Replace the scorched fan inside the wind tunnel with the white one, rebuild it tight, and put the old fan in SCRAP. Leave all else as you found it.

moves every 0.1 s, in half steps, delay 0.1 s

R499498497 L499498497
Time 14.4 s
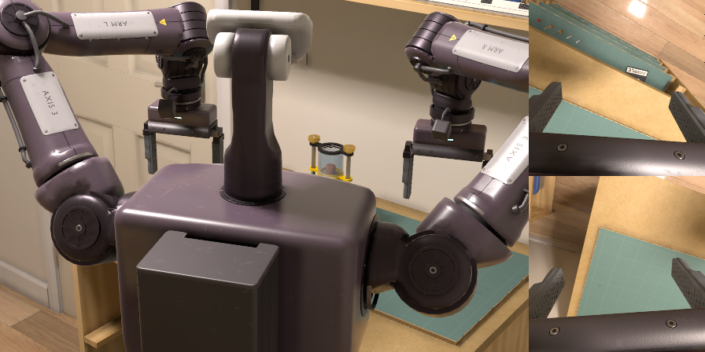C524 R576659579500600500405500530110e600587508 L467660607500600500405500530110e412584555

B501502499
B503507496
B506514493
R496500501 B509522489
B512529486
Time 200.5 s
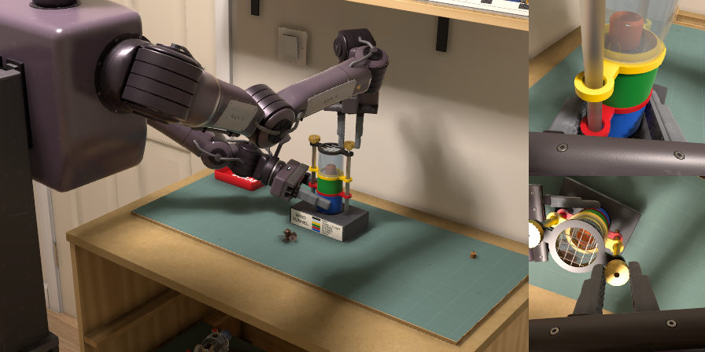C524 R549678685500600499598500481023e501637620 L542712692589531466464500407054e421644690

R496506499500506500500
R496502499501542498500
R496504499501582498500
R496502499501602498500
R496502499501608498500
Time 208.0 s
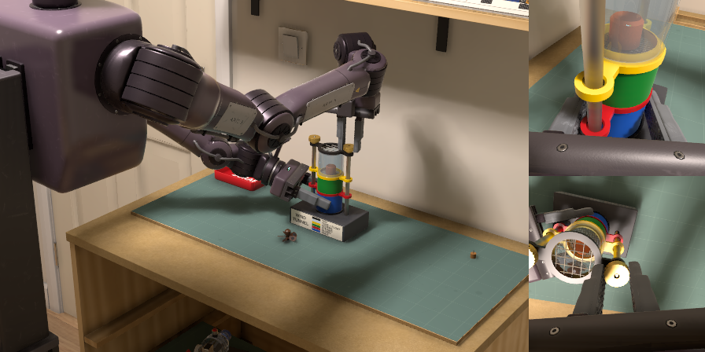C524 R549680685500600500587500451024e500640619 L542712692589531466464500407054e421644690

R497498497498608499500
R497498497501608498500
R497498497501608498500
R497498497500608500500
R497498497500608500500
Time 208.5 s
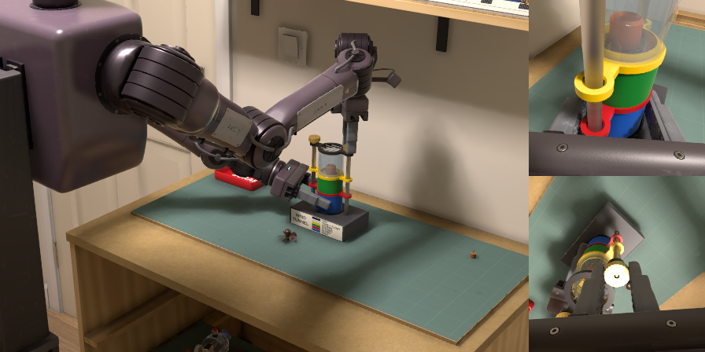C524 R549680685500600500501500400023e497646617 L542712692589531466464500407054e421644690

R497498497500608500500
R497498497500608500500
R497498497498608499500
R497498497498606499500
R497498497500600500510
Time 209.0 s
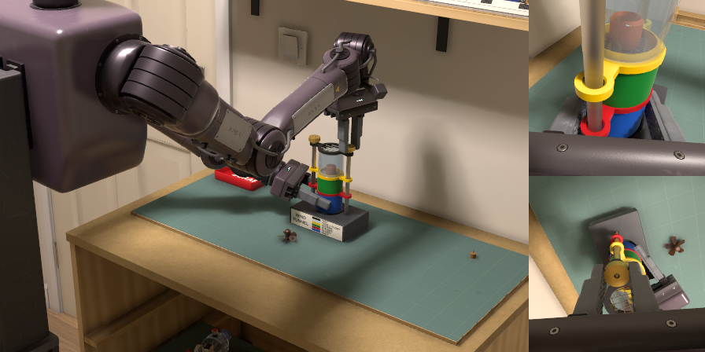C524 R549680685500600500409500458023e497649614 L542712692589531466464500407054e421644690

R497498497500568500500
R497498497500530500500
R497498497500510500500
R497498497
hold
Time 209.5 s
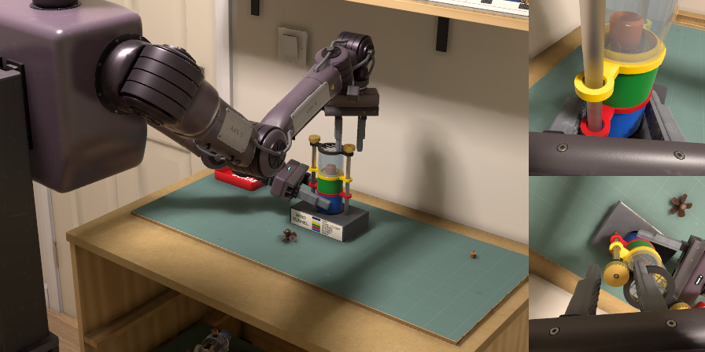C524 R549680685500600500400500500033e498650613 L542712692589531466464500407054e421644690

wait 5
R501498498
hold
hold
hold
R498500499500454500500
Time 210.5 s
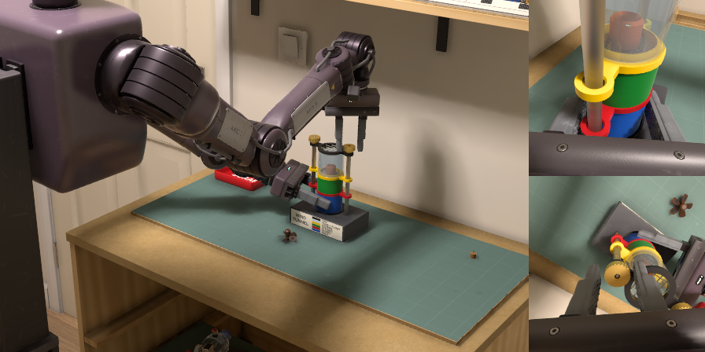C524 R549680685500600500400500500033e498650613 L542712692589531466464500407054e421644690

R498500499500410500500
R496498499500396500500
R497498497500394500500
R499498497500392500500
R498498499500392500500
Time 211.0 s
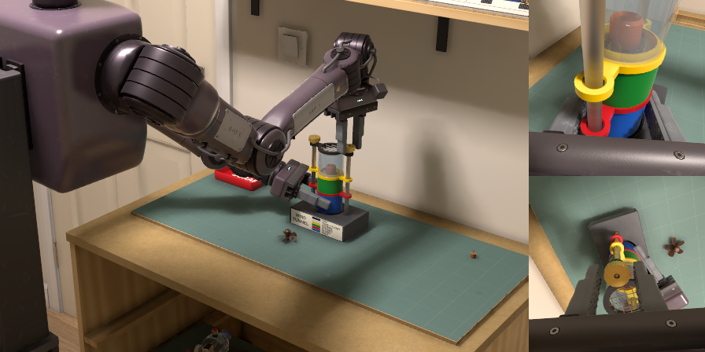C524 R549680685500600500427500431033e497649615 L542712692589531466464500407054e421644690

R496498499500392500500
R497498497500392500500
R499498497500394500500e511480506
R499498497500394500500
R499498497500392500500
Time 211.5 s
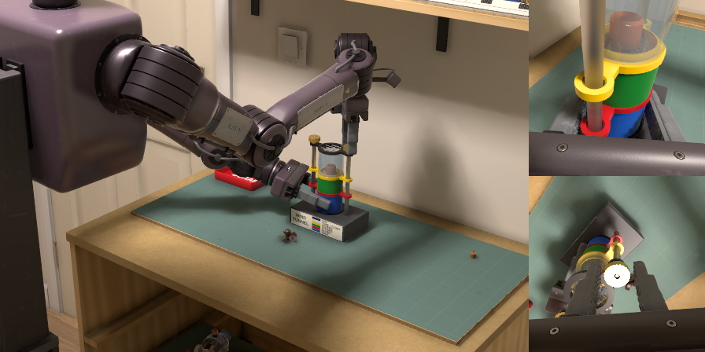C524 R549680685500600500523500403033e497645617 L542712692589531466464500407054e421644690

R497498497499392502500
R497498497499392502500
R497498497502400501482
R497498497502434501500
hold
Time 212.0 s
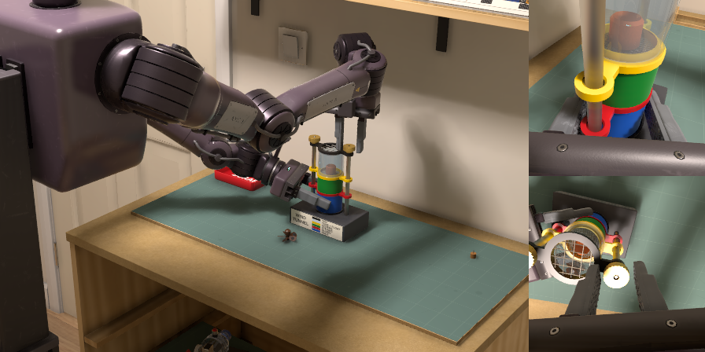C524 R549680685500600500597500475033e502637619 L542712692589531466464500407054e421644690

R497496497500534500500
R498496495500584500500
R498496495500604500500
R497496497498608499500
R497496497498610499500
